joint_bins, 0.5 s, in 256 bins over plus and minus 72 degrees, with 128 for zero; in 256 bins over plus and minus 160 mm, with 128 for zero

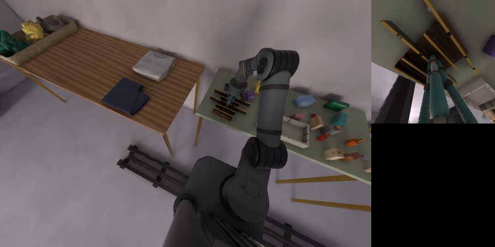R joints 3 -25 48 90 -13 49 -74, 603 149 39, 0 -1 -100, 99 -11 0, 11. Torso joints 758. Base. Camera -2 196 753, 42 20 -89, 43 -90 0

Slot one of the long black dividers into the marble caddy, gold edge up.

138 130 113 135 125 136 111 14 128 128 128 128
